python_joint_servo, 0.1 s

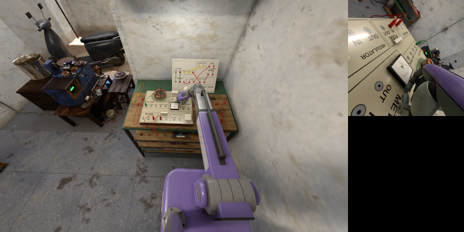R joints -2 82 138 39 -71 -102, 700 139 916, 26 0 -97, 0 100 0, 0, tips 18 36 104, 19 58 104, 7 36 87, -9 32 78, -18 32 70. Torso joints 697. Base. Head 2 55. Camera 29 174 1666, 58 2 -82, 4 -100 0
arm.servo_j([-0.043, 1.437, 0.138, 0.681, -1.231, -1.780])
arm.gripper.move(0.000)
arm.move_thumb(0.018, 0.036, 0.104)
arm.move_index(0.019, 0.058, 0.104)
arm.move_middle(0.007, 0.036, 0.087)
arm.move_ring(-0.009, 0.032, 0.078)
arm.move_little(-0.018, 0.032, 0.070)
torso.move(0.697)
base.move(0.000, 0.000, 0.000)
head.move(0.038, 0.953)

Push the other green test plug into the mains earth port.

arm.servo_j([-0.044, 1.420, 0.139, 0.682, -1.218, -1.789])
arm.move_thumb(0.018, 0.038, 0.104)
arm.move_index(0.019, 0.056, 0.103)
arm.move_middle(0.006, 0.036, 0.087)
arm.move_ring(-0.009, 0.031, 0.077)
arm.move_little(-0.018, 0.032, 0.071)
